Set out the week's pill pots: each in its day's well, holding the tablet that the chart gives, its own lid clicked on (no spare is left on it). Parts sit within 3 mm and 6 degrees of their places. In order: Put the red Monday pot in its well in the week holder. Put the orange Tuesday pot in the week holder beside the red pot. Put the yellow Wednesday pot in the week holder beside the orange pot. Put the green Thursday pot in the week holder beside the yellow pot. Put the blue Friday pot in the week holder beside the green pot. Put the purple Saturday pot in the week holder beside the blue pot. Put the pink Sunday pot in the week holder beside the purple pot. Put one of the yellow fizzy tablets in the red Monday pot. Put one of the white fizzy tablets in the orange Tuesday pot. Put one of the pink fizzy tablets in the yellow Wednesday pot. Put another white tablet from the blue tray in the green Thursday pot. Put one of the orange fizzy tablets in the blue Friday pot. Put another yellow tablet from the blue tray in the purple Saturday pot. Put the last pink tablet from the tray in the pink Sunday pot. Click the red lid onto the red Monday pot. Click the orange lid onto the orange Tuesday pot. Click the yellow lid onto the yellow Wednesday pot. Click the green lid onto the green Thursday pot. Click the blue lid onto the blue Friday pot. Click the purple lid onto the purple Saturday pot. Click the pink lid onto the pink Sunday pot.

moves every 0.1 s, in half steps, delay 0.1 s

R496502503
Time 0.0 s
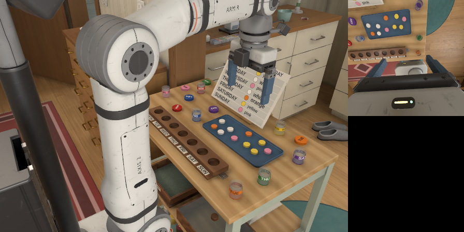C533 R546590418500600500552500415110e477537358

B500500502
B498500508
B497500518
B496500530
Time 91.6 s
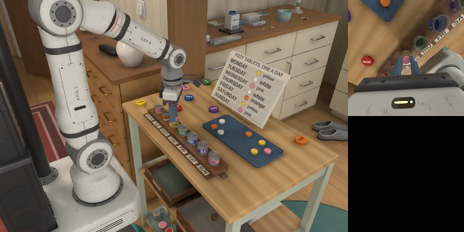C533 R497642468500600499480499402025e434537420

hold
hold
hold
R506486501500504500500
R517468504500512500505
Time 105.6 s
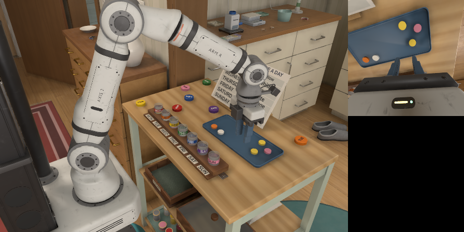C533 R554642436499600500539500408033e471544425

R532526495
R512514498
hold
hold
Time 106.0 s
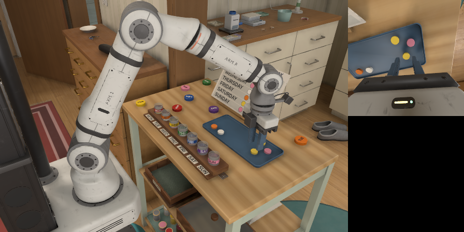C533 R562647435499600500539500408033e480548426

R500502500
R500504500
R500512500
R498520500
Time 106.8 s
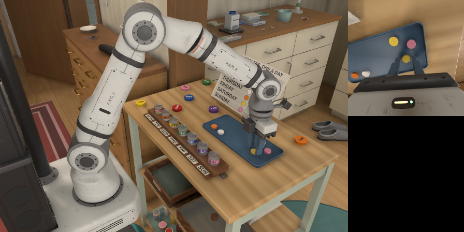C533 R562653435499600500539500408033e482549426

hold
hold
R500502500500500500486
hold
hold
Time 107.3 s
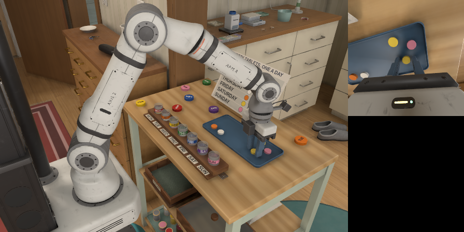C533 R562654435499600500539500408033e482550426

hold
hold
hold
R500488500500500500496
R496474499500498500500
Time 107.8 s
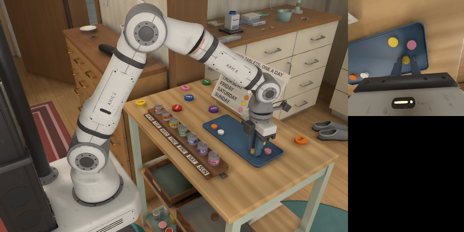C533 R562654435499600500539500408022e482550426

R477460497500492500500
R455454497500484500500
R435448496500480500500
R420450494500476500500
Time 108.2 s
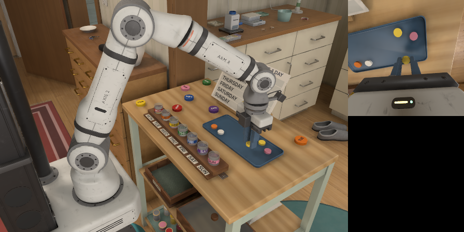C533 R556644434500600500546500411022e475546425

R412454491500476500500
R408460491500474502500
R404474492498474502500
R404494492498474502500
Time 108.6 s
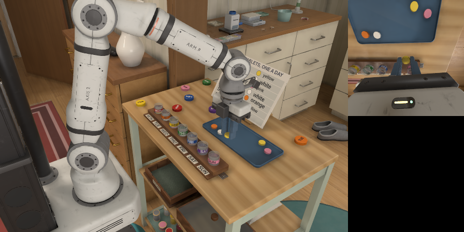C533 R537634433500600500562500422022e455539423

R414518493500478502500
R432538494500480502500
R463540497500486500500
R486532498
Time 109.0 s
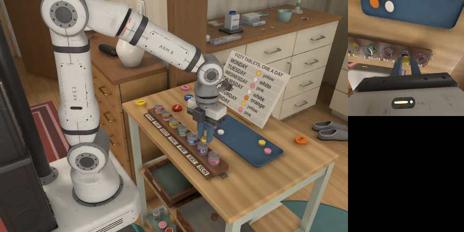C533 R520639431499600500574500433022e440537421

R498520498
hold
hold
hold
R500504502
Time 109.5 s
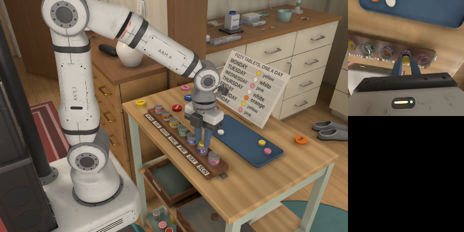C533 R520642431500600500575500433022e440537421

R500508502500500500510
R500508502500500500508
hold
hold
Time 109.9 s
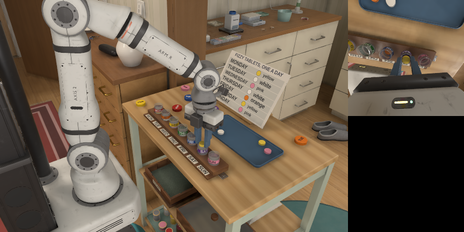C533 R520642431500600500574500433028e440537421

hold
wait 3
R506488501500496500500
R514470502500490500503
R543458502500480500500
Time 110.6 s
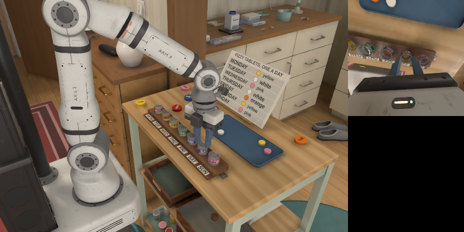C533 R520641432500600500575500434030e440537421

R573456503500472500500
R596472506500468500500
R602490509500466500500
R606508508500464500500
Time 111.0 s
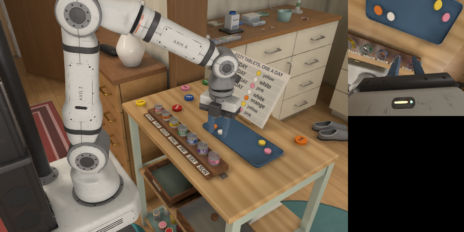C533 R534633432500600500586500449034e449538422

R608518506500464500500
R604526507500466500500
R600536507500466498500
R590548507500468498500
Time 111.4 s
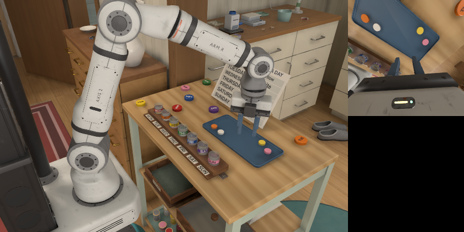C533 R556635434498600500596501473034e471544425

R576554505500470498500
R549548503500478498500
R525536502500486498500
R508520501
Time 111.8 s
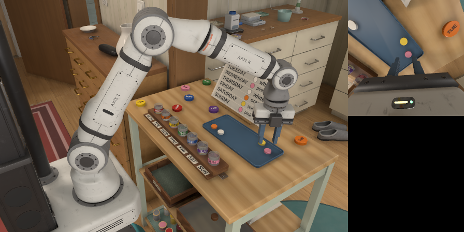C533 R572645435499600499600501494034e487552426

hold
hold
hold
R500510500
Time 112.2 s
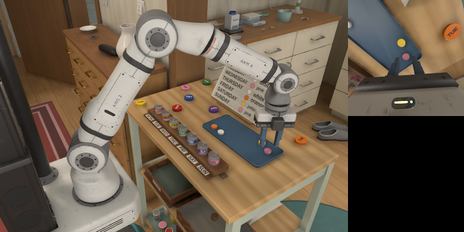C533 R574647435499600499600501497034e489553426

R498520500
R498526500
R500528500
R500522500
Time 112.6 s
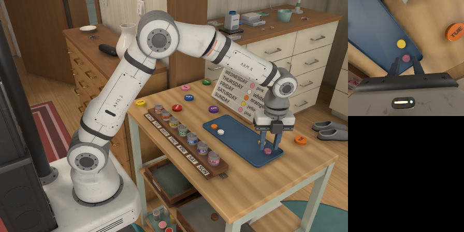C533 R573651435499600499600501497034e490554427

R500514498
hold
R500504500
R500502500500500500486
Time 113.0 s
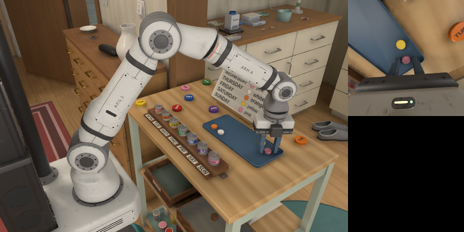C533 R573653435499600499600501497034e491555427

hold
R500502500
hold
hold
hold
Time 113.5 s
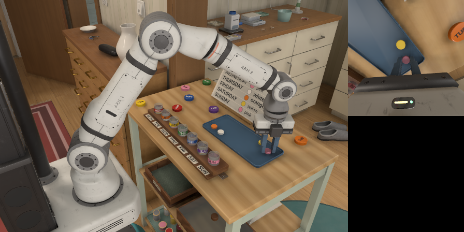C533 R573653435499600499600501497022e491555427

R500486500500502500496
R496468499500504500500
R475448492500516500500
R449438481500528500500
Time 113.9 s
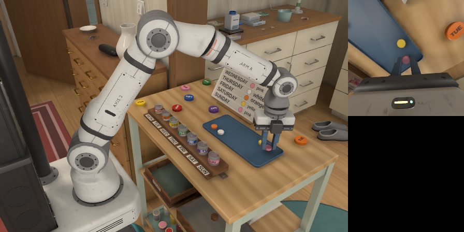C533 R573649435499600499600501494022e489554426

R427436474500534500500
R415446470500536500500
R408460467500536500500
R402470464500538502500
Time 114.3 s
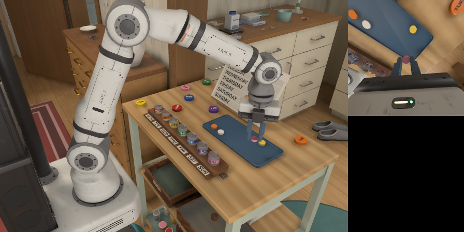C533 R557636429500600499595499469022e473545424

R398484465500538502500
R400498464500538502500
R410522467500536502500
R425544473500532502500
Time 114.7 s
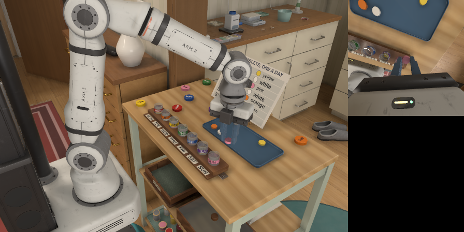C533 R536633422500600500583500444022e452539421

R455548484500520502500
R483538494498510500500
R498522498
hold
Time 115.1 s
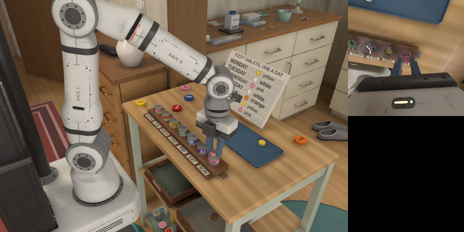C533 R527642419499600499575500434022e447538420

R500502500
hold
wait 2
R500504500
R500508500502500500510
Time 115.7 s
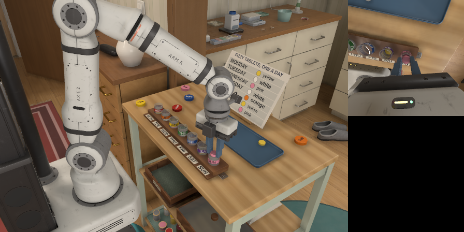C533 R527642419500600499575500434022e447538420

R500508500502500500508
hold
hold
hold
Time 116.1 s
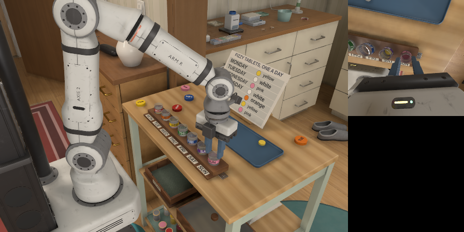C533 R527642419500600500575500434031e447538420

hold
R499492504
R496478515500502500524
R486466542500506500500
R478464570500508500500
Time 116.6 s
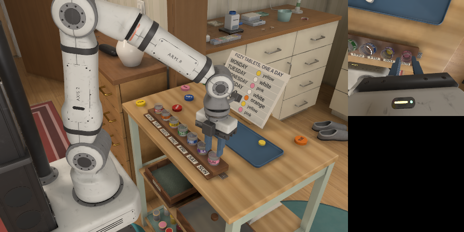C533 R527640420500600500574500433030e445538421

R473470589500508500500
R468480598500508500500
R467492602502508500500
R467504602502508502500
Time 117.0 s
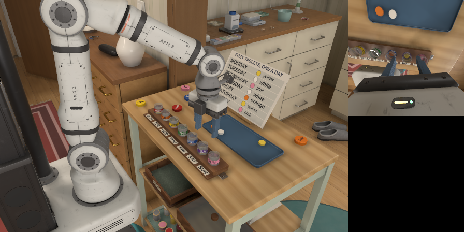C533 R522633438500600499570499429055e438537421

R466514600500510502500
R467520602500510502500
R467524602502508500500
R468524600502508500500
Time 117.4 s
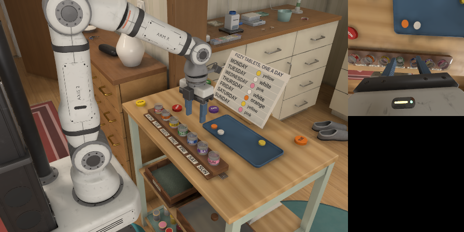C533 R515635459500600499565499424055e439537423

R468524600502508502500
R469524602502508502500
R467526602502508500500
R466526600502506500500
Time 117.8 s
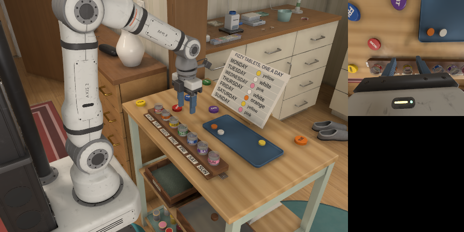C533 R508639480500600499561499420055e445538429

R469528593502506502500
R474530585502506502500
R481528561502506500500
R489524536500504500500
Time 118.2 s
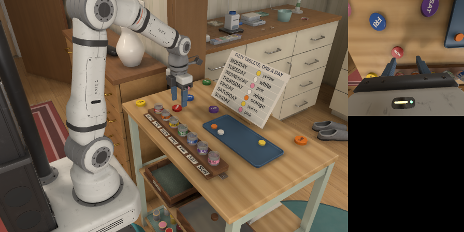C533 R502644500500600499557499418055e450540439

R494514515
hold
hold
hold
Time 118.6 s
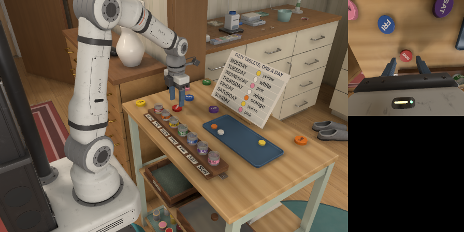C533 R500647505500600499555499417055e452541443

R502514500
R502524500
R502532500
R500532500
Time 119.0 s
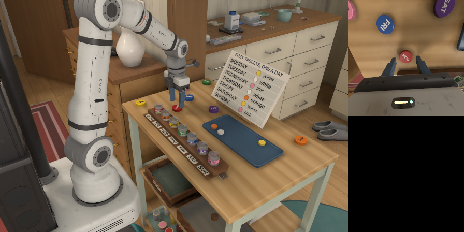C533 R500649505500600499555499417055e452542444

R500526500
R500518500
hold
hold
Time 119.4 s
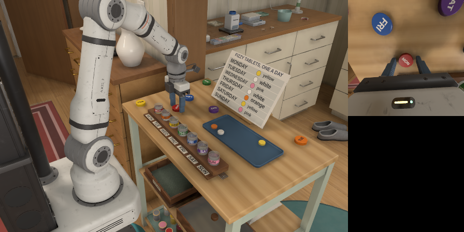C533 R501654505500600499555499417055e454542446

R500502500500500500475
hold
hold
hold
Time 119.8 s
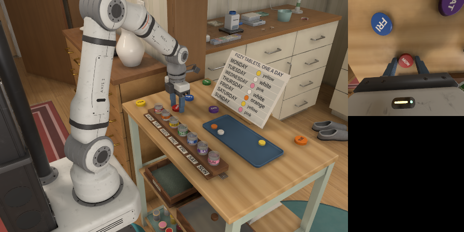C533 R501655505500600499555499417045e454543446

hold
hold
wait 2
R500486500
R498468498
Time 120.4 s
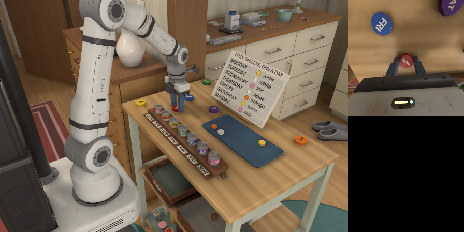C533 R501654505500600499555499417040e454543446

R487442492
R473426482
R457426470
R444444462
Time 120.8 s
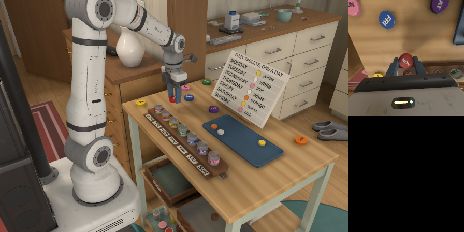C533 R497641502500600500555499417040e448540439

R437478459
R440508460
R457524472
R478526485
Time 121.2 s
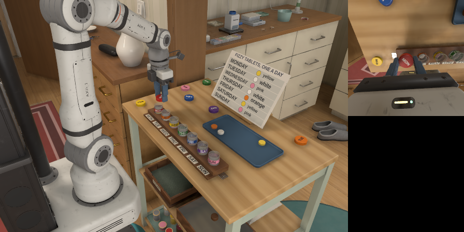C533 R484637494501600499555499417040e438537427

R493516495
R498508498
hold
hold
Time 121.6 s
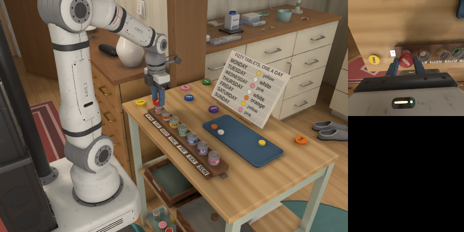C533 R482640493500600499555499417040e438537426

R500508502
R500514502
R500518500
R502518500502502500500
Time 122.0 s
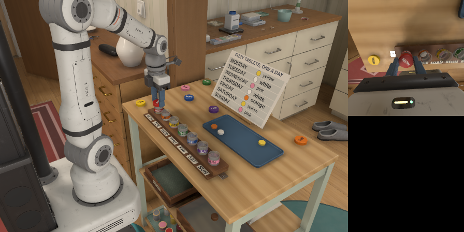C533 R482642493500600499555499417040e438537426

R500518500
R500520500
R500516500
R500518500
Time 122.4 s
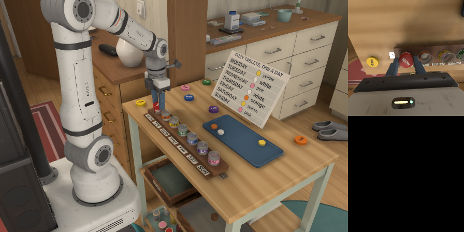C533 R483644493500600500554500416040e439537427

hold
R500518500
hold
hold
R500504500
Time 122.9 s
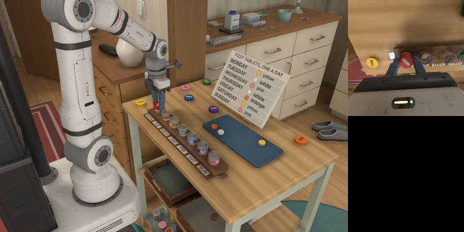C533 R483644493500600500554500416040e439537428

R500494500
R500492500
hold
R500500500
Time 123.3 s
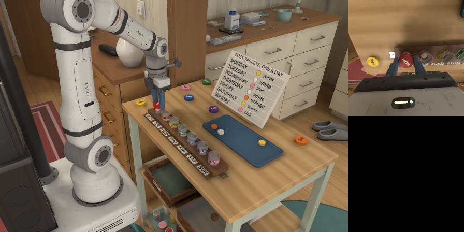C533 R483643493500600500554500416040e439538427

hold
hold
R500508500
R500512500500500500510
R500510500500500500507
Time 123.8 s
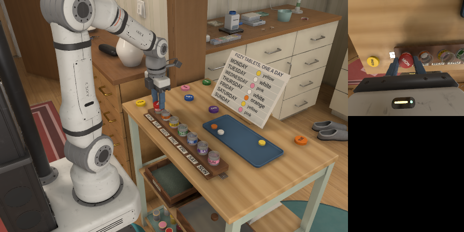C533 R483644493500600500554500416040e439537427

hold
hold
hold
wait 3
R500488500
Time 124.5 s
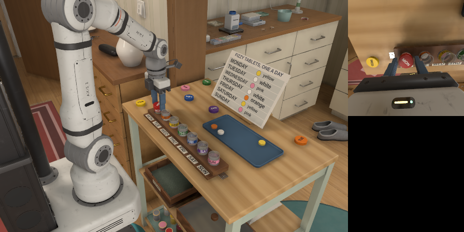C533 R483644493500600500554500416047e439538427

R504472499
R519466491
R540468484500500500508
R567470472
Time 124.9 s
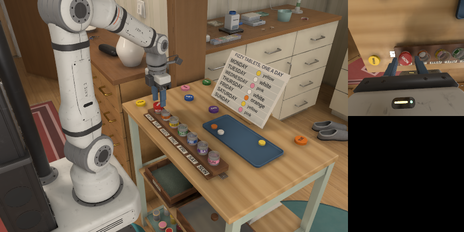C533 R484639493500600500555500416047e438537425

R586472465
R597476459
R601480459
R601486459
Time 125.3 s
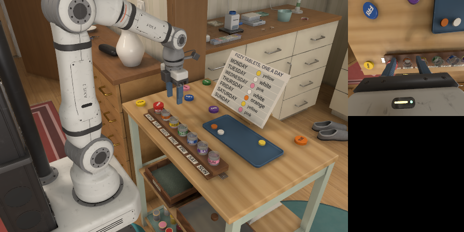C533 R501633486500600500554501416055e440537426

R601494459
R603500460
R603506460
R603512458
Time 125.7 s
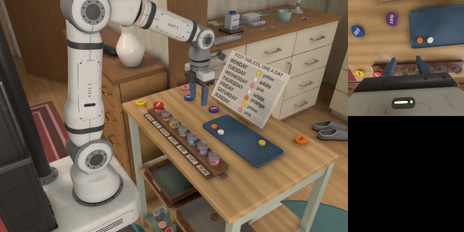C533 R522630477499600500554501416055e449539430

R601518459
R601518459
R601518457
R600512455
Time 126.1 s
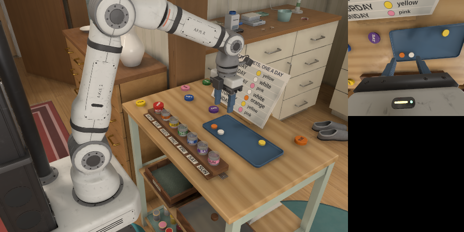C533 R544633468499600500554501416055e464542433

R600510453
R600506455
R601506457
R601510461
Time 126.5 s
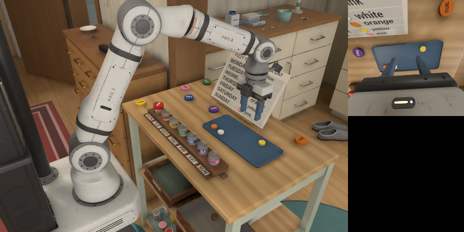C533 R565634458499600500554501416055e480549434

R602518465
R603526473
R602534481
R596542490
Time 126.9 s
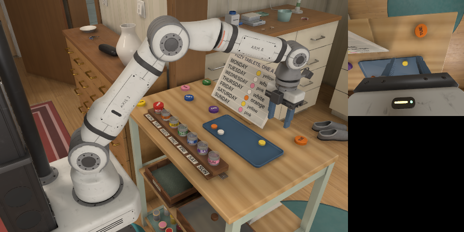C533 R587637450499600500554501416055e498561433

R584546494
R556540498
R530530500
R512516500
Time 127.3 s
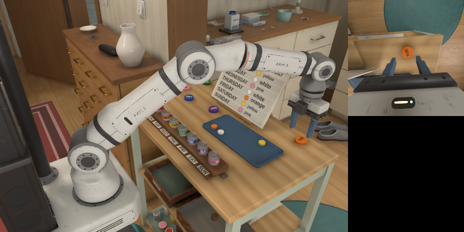C533 R604646449499600500554501416055e513577434

hold
hold
hold
hold
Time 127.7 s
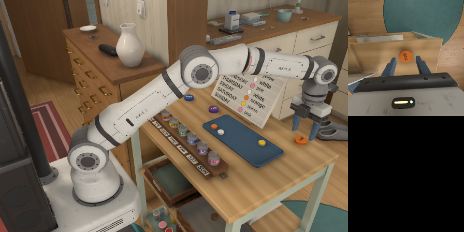C533 R606647449500600500554500416055e515579434

R498512502
R498524502
R498532502
R500532500
